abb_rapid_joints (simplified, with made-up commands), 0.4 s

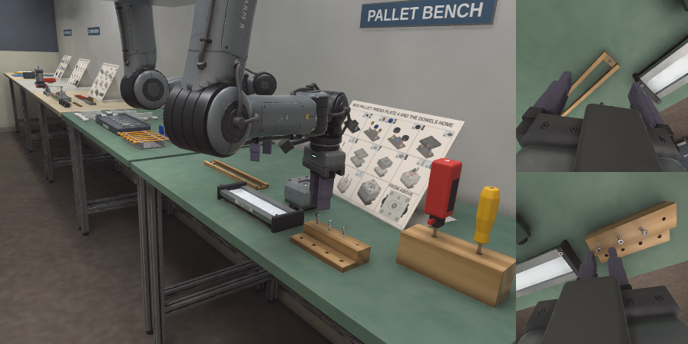R joints -20 7 -17 113 1 -92 29, 298 -163 92, 0 0 -100, -21 -98 0, 22. L joints -4 -5 4 100 -36 -97 -26, 400 202 108, 0 0 -100, -84 -55 0, 92. Torso joints 624. Base. Camera -308 -756 408, 56 77 -29, 81 -58 4
T_ROB_R: MoveAbsJ [-19.8,6.8,-17.5,112.9,1.3,-92.0,29.4], v10, fine, tool0;
T_ROB_R: g_MoveTo 21.6;
T_ROB_L: MoveAbsJ [-3.7,-4.8,4.3,100.1,-35.9,-97.3,-25.9], v10, fine, tool0;
T_ROB_L: g_MoveTo 91.9;
Set_torso [624.2];
Set_base [0.0,0.0,0.0];

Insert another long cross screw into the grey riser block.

T_ROB_R: MoveAbsJ [-19.1,7.0,-18.5,111.8,1.5,-91.5,30.2], v20, fine, tool0;
Set_base [-0.1,-0.1,0.0];
